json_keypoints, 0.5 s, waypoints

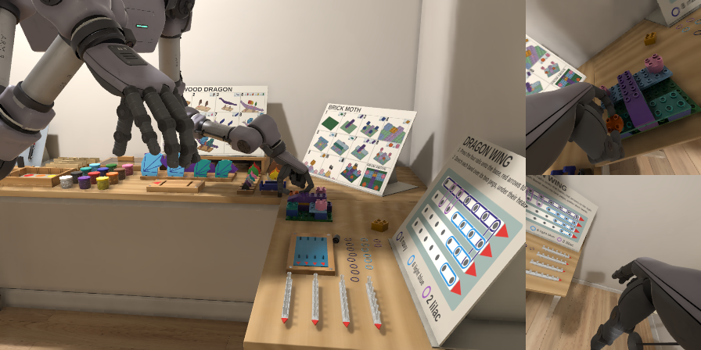R 450 -330 308, 0 0 -100, 100 0 0, 96, tips 15 -12 123, 26 105 124, 5 106 125, -16 106 122, -40 102 103. L 325 398 34, -4 -3 -100, -84 -54 5, 15, tips 15 -25 108, 23 -66 109, 5 -45 63, -12 -43 55, -28 -40 51. Base. Camera 839 -745 414, -46 85 -25, 88 48 -1
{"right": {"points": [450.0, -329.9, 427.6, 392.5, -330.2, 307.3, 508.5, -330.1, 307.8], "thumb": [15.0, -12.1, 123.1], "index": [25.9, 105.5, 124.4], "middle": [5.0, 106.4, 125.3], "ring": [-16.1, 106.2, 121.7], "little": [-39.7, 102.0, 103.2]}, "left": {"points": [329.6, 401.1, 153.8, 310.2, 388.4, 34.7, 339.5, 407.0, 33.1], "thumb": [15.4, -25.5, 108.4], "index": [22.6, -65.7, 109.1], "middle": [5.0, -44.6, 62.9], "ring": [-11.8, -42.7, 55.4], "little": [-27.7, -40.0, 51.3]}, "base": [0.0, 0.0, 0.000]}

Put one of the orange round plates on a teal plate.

{"right": {"points": [450.0, -329.8, 427.4, 392.5, -330.1, 307.2, 508.5, -330.0, 307.6], "thumb": [15.0, -12.0, 123.1], "index": [25.9, 105.4, 124.4], "middle": [5.0, 106.3, 125.3], "ring": [-16.1, 106.2, 121.8]}, "left": {"points": [330.1, 402.0, 143.6, 314.6, 391.4, 24.7, 331.6, 402.2, 23.2], "thumb": [19.3, -47.9, 97.9], "index": [21.1, -45.2, 97.6], "middle": [5.0, -44.7, 62.9], "ring": [-11.7, -42.8, 55.4], "little": [-27.5, -40.0, 51.2]}, "base": [-0.1, -0.1, 0.000]}
